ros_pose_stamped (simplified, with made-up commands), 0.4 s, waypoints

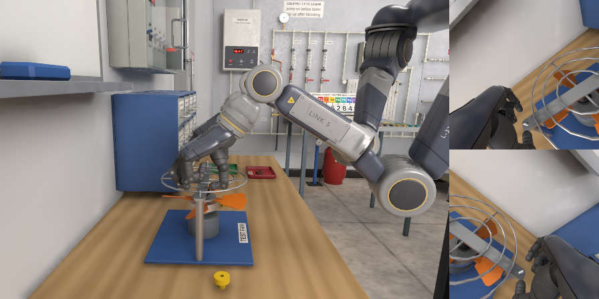R 573 -113 151, 0 0 -100, 100 2 0, 22, tips 17 21 107, 16 73 108, 6 43 73, -10 41 63, -22 40 57. L 573 120 152, 0 0 -100, -100 -2 0, 22, tips 16 -21 106, 17 -72 108, 6 -43 73, -10 -41 63, -22 -40 56. Base. Camera 521 693 359, 1 -98 -21, -100 -1 2
right_pose: {position: {x: 0.5733, y: -0.1133, z: 0.1514}, orientation: {x: 0.699, y: 0.715, z: 0.001, w: 0.001}}
right_gripper: {position: 0.0220}
right_thumb: {thumb_x: 0.0169, thumb_y: 0.0210, thumb_z: 0.1066}
right_index: {index_x: 0.0165, index_y: 0.0728, index_z: 0.1079}
right_middle: {middle_x: 0.0061, middle_y: 0.0432, middle_z: 0.0729}
right_ring: {ring_x: -0.0099, ring_y: 0.0413, ring_z: 0.0627}
right_little: {little_x: -0.0220, little_y: 0.0402, little_z: 0.0568}
left_pose: {position: {x: 0.5727, y: 0.1202, z: 0.1520}, orientation: {x: 0.715, y: -0.699, z: -0.001, w: 0.000}}
left_gripper: {position: 0.0216}
left_thumb: {thumb_x: 0.0164, thumb_y: -0.0212, thumb_z: 0.1064}
left_index: {index_x: 0.0165, index_y: -0.0723, index_z: 0.1082}
left_middle: {middle_x: 0.0063, middle_y: -0.0432, middle_z: 0.0728}
left_ring: {ring_x: -0.0100, ring_y: -0.0408, ring_z: 0.0633}
left_little: {little_x: -0.0219, little_y: -0.0396, little_z: 0.0562}
base: {forward: 0.0000, left: 0.0000, turn_left: 0.000}

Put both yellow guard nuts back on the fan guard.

right_pose: {position: {x: 0.5736, y: -0.1131, z: 0.1757}, orientation: {x: 0.699, y: 0.715, z: 0.001, w: 0.000}}
right_thumb: {thumb_x: 0.0168, thumb_y: 0.0210, thumb_z: 0.1065}
right_index: {index_x: 0.0165, index_y: 0.0729, index_z: 0.1079}
right_middle: {middle_x: 0.0061, middle_y: 0.0436, middle_z: 0.0744}
right_ring: {ring_x: -0.0099, ring_y: 0.0402, ring_z: 0.0653}
right_little: {little_x: -0.0209, little_y: 0.0398, little_z: 0.0591}
left_pose: {position: {x: 0.5726, y: 0.1204, z: 0.1761}, orientation: {x: 0.715, y: -0.699, z: -0.001, w: 0.001}}
left_gripper: {position: 0.0220}
left_thumb: {thumb_x: 0.0161, thumb_y: -0.0208, thumb_z: 0.1067}
left_index: {index_x: 0.0159, index_y: -0.0728, index_z: 0.1081}
left_middle: {middle_x: 0.0063, middle_y: -0.0436, middle_z: 0.0743}
left_ring: {ring_x: -0.0099, ring_y: -0.0405, ring_z: 0.0647}
left_little: {little_x: -0.0217, little_y: -0.0397, little_z: 0.0592}
